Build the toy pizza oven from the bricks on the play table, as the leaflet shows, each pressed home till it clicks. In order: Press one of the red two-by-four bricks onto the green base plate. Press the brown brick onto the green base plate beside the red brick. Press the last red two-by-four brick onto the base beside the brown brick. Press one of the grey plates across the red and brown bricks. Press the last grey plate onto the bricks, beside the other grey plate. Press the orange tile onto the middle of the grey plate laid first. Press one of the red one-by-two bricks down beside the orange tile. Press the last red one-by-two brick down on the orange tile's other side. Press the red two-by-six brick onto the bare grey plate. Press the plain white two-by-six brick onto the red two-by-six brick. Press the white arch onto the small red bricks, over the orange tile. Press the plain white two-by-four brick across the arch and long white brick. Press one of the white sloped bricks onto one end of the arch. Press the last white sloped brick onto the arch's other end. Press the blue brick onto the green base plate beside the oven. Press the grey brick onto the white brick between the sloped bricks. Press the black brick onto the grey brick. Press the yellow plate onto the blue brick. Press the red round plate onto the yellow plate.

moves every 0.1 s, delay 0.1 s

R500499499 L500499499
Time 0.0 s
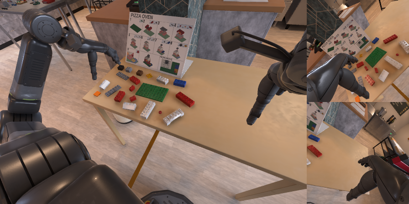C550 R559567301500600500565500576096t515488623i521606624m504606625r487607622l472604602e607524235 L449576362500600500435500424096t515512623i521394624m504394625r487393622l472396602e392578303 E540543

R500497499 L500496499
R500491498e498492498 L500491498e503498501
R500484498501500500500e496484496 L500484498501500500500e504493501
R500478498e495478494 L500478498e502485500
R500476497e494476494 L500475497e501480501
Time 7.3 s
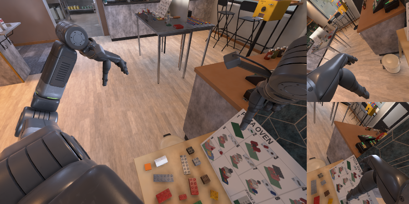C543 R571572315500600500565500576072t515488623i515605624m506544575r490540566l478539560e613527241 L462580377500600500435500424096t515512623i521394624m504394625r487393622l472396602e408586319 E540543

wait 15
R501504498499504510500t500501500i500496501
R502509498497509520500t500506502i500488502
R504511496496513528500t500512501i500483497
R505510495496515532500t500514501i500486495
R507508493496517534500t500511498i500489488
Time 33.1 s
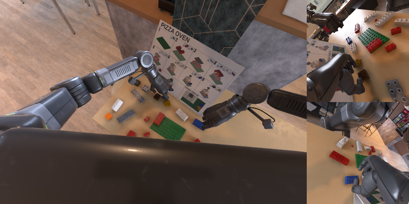C566 R566648287500600500409500459015t517526607i517568608m506543574r490540566l478539560e635564253 L510663332499600500421500562021t516479606i517428607m506456575r491460566l479461560e434601304 E505566

hold
L499499500
L498500500t501495500i501505500
L497501500500499499500
L496503501
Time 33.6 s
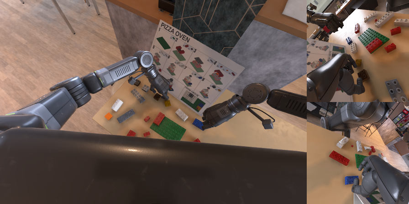C566 R566648287500600500409500459015t517526607i517568608m506543574r490540566l478539560e635564253 L510663332499600500421500562020t517478606i517429607m506456575r491460566l479461560e433601304 E505566

L496506501500499499500t500498500i500505500
L497508500500499500500t500498500
L499509499t500498500i500504500
L500506499t500497500i500505500
Lt500497500
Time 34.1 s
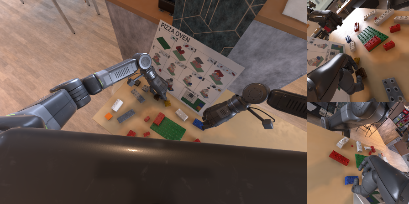C566 R566648287500600500409500459015t517526607i517568608m506543574r490540566l478539560e635564253 L509667332500600500420500560010t517472606i518437607m506456574r491460566l479461560e433603303 E505566

Lt500496500i500505500
Lt500500499i500501500
Lt501498498i501503498m500500498r500500498l500499498
L499500500t501497498i501504498m500500497r500500497l501500497
L499498500t501496499m500500497l501500497
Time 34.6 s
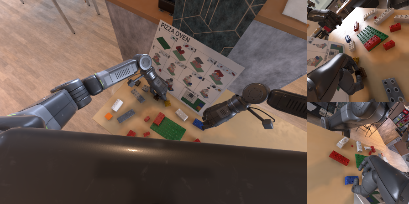C566 R566648287500600500409500459015t517526607i517568608m506543574r490540566l478539560e635564253 L509667332500600500420500560008t518471606i518439608m506456573r491460565l479461559e433603303 E505566

L499494500i501505498m500500497r500500497l501500497
L499488500t500497498m500500497r499500497
L499482500m500500497l500500498
L499484500t499497498m500500497r500500497l500500498
L499491499
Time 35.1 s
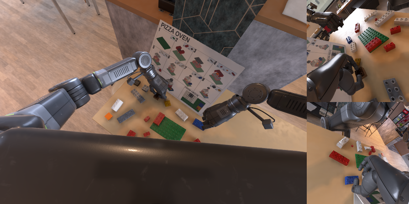C566 R566648287500600500409500459015t517526607i517568608m506543574r490540566l478539560e635564253 L509661332500600500420500560008t518470607i518438609m506456569r490460561l479461555e432601304 E505566

Lm500500497r500499498l500499498
hold
hold
L500492495500505500500m500499499r500499499l500499499
L501484490500511500500
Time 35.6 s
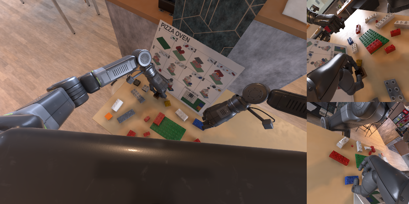C566 R566648287500600500409500459015t517526607i517568608m506543574r490540566l478539560e635564253 L509660332500600500420500560008t518470607i518438609m506456565r490459559l479460553e431601304 E505566

L503483483500518499500
L504486477500524499500e509492509
L504490474500528500500
L504491473500530500500
L504494473499530500500
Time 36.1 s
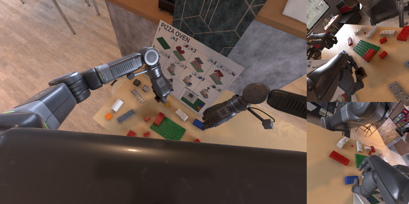C566 R566648287500600500409500459015t517526607i517568608m506543574r490540566l478539560e635564253 L511653321501600500451500587008t518470607i518438609m506455565r490458558l478459552e436598308 E505566

L504495473500530500500
L504497472500529500500
L505498472500529501500
L505500473499530501500
L505501473499529500500e523490508
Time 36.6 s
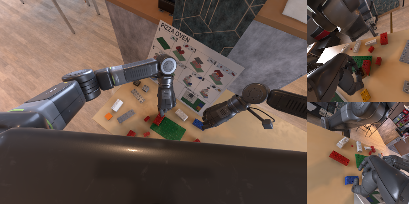C566 R566648287500600500409500459015t517526607i517568608m506543574r490540566l478539560e635564254 L513652308500600500500500600008t518470607i518438609m506455565r490458558l478459552e445597310 E505566

L504504473500529500500e523489507
L503507474500529500500e524496501
L503512476500526500500e524503495
L503517481500520500500
L501520489500511500500e513510490
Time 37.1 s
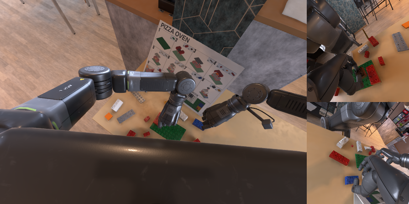C566 R566648287500600500409500459015t517526607i517568608m506543574r490540566l478539560e635565254 L516655294500600500550500586008t518470607i518438609m506455565r490458558l478459552e457595311 E505566

L500521496e507511490
L499513500
L499504500500500500500
hold
hold
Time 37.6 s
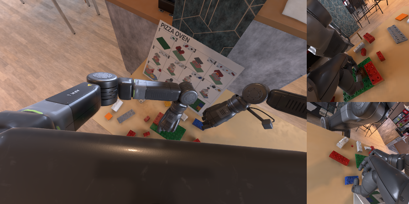C566 R566648287500600500409500459015t517526607i517568608m506543574r490540566l478539560e635565254 L516664291499600500559501581008t518470607i518438609m506455565r490458558l478459552e460598307 E505566

L498499501
L496499501500500499500
L496500502
L497500501
L497501501
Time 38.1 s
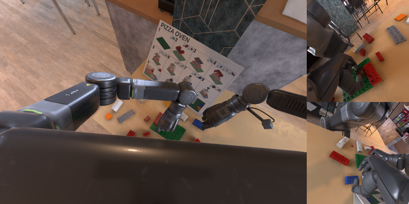C566 R566648287500600500409500459015t517526607i517568608m506543574r490540566l478539560e635565254 L515664292500600500559500581008t518470607i518438609m506455565r490458558l478459552e459598307 E505566

L498502500500501500500
L499503500
L499503500
L499502500
hold
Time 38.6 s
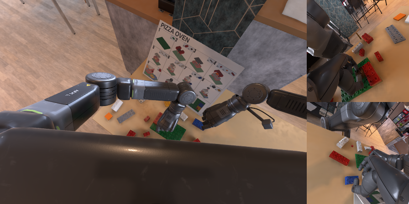C566 R566648287500600500409500459015t517526607i517568608m506543574r490540566l478539560e635564254 L515665292500600500560500580008t518470607i518438608m506455565r490458558l478459552e459599307 E505566

hold
L499500499
L499499499
L499500499
L499502500
L498505499
L498509499
R499499500 L497511499501500499500
L497510499502500499500
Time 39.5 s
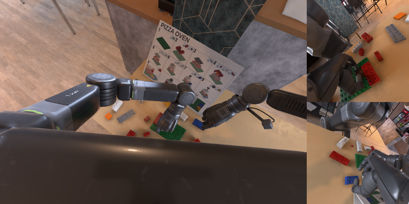C566 R566648288500600500409500459015t517526607i517568608m506543574r490540566l478539560e635565254 L515666292501600500560499580008t518470606i518438607m506455565r490458558l478459552e459599307 E505566

L496510499499500501500
L497509499495500504500
L496509499497500502500
L496508498502500499500
L497504498502500498500
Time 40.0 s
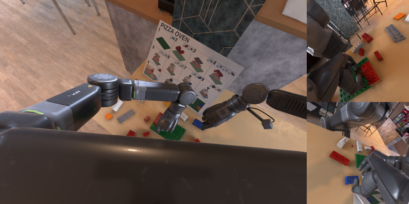C566 R566648287500600500409500459015t517526607i517568608m506543574r490540566l478539560e635565254 L514666292499600499560501580008t518470606i518438607m506455565r490458558l478459552e460599307 E505566

L498500499
L499500500
L499500500
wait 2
R498498500t500494500i500505499 L499499500t500498499i500503499
R497497500t498489500i499511499 L499497500t500500499i500501500
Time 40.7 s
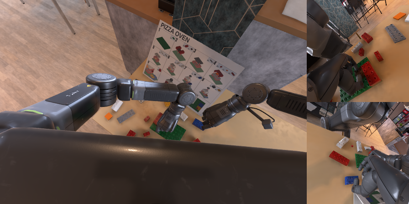C566 R566648287500600500409500459015t517526607i517568608m506543574r490540566l478539560e635564254 L515666292500600499560500580008t518470607i518438608m506455565r490458558l478459552e459599307 E505566

R495495499500499500500t497485508i498515508 L499493500t500501500i500499500
R493493499t498485514i498517517 L499488501500499500500t500502500i500498500
R489490499500498499500t499485516i499512516 L497481505500496500500t500503500i500497499e494491509
R484489498500497499500t503490510 L493476510500491500500t499506500i499493500m500501504r500500502l500501502e488483516
R471490497500495500500t501496504i500502502 L488475519500483500500t499507501i499491500m500501506r500502503l500501504e477483516
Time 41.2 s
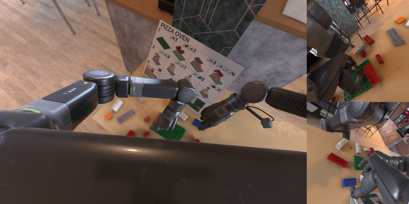C566 R561644287500600500410501456050t515503624i515591625m506543574r490540566l478539560e634565256 L513658294500600500555500584013t518473607i518435608m506455565r490458558l478459553e456595311 E505566

R458493495500492500500t500499501 L484477527500477500500t499505500i499493500m500500506r500501506l500501503e469488511
R446496494500490500500t500499500 L481481532499473500500m500500505e465491506
R440498493500490500500t499499500 L480483533499471500500m500500504l500500502
R439501493500489500500e462524548 L481486533500471500500r500500502l500500503
R439503492500489500500 L481488532500471500500r500500502l500500502
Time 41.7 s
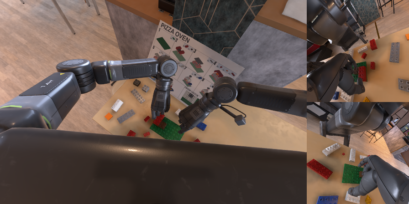C566 R533643284500600500419500441052t515501625i515592625m506543574r490540566l478539560e621576277 L505648310500600499508501600021t517478607i517428608m506456574r490460564l478460557e438590314 E505566

R440505492500489500500 L481489532500471500500l501500502
R439506491500489500500 L481490532501471500500
R438507491500489500500 L481492533501471500500
R438509492500489501500 L481493532500471500500l500501501
R439511492500489501500e434515522 L481495532500471500500
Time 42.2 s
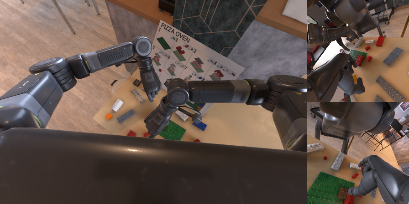C566 R504646281501600500432501427052t515501625i515592625m506543574r490540566l478539560e597587294 L496644326500600499460501592022t517478607i517428608m506456574r490460566l479460559e426588313 E505566

R441512492500489500500 L481497532501472500500
R447515493501490500500 L483501530501474500500
R454517493501492501500 L486504526500476500500
R470518495500495501500 L491510517500483500500
R484517497500497501500 L495513510501490501500
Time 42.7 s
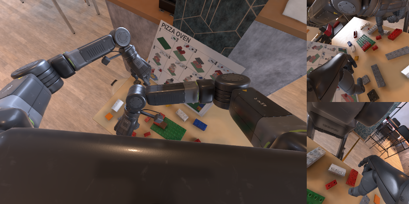C566 R476655278501600500446500416052t515501625i515592625m506543574r490540566l478539560e564594300 L488645342501600499422501563022t517478607i517428608m506456574r490460566l478461560e417587309 E505566

R495510498 L499509504501496501500
hold
hold
hold
hold
hold
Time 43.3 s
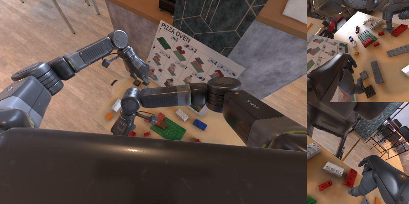C566 R474659277501600500447500415052t515501625i515592625m506543574r490540566l478539560e559596299 L487648344500600500419500558022t517478607i517428608m506456574r490460566l478461560e416588308 E505566

R502499500 L501498498
L502498498
R502499499
hold
hold
L501499499
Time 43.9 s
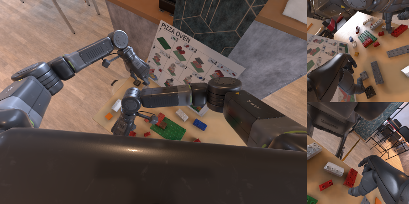C566 R474659277501600500447500415052t515501625i515592625m506543574r490540566l478539560e559596299 L487648344500600500419500558022t517478607i517428608m506456574r490460566l478461560e416588308 E505566

Ri500501500
Rt500497500i500505500
Rt500492500i500509500
Rt500489499i500511499
Rt501490498i501508498
hold
Rt500497499
